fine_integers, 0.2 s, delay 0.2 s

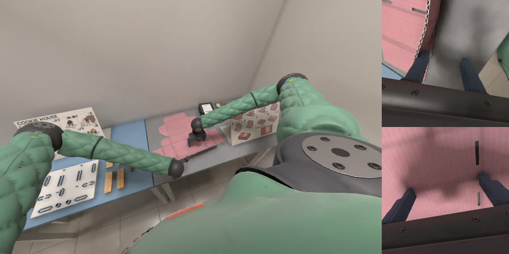R 559 -333 15, 0 0 -100, -7 -100 0, 109. L 456 -99 34, 41 -3 -91, -91 7 -41, 53. Base. Head -29 50. Camera 125 -43 828, 56 -31 -77, -49 -87 0
55869,-33316,1473,31386,-1079,54,10947,45629,-9886,3417,-19102,20707,-4458,5287,0,0,0,-5070,8743

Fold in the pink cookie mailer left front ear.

55681,-33297,-273,31399,-931,5,11000,49124,-14479,5053,-19938,21081,-5475,7589,-12,-21,-15,-5068,8740
